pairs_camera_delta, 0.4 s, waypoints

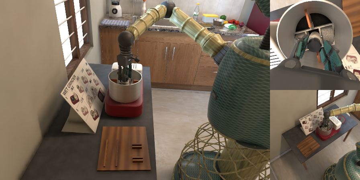R -61 -83 1133, -5 82 57, -54 46 -71, 50. Base. Camera 803, 5 -83 -56

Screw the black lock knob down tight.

position x=+1 y=+1 z=+0 rotation rx=+1.8 ry=-35.3 rz=-24.4 grip=-14 | base forward=+0 left=+0 turn_left=+0.0
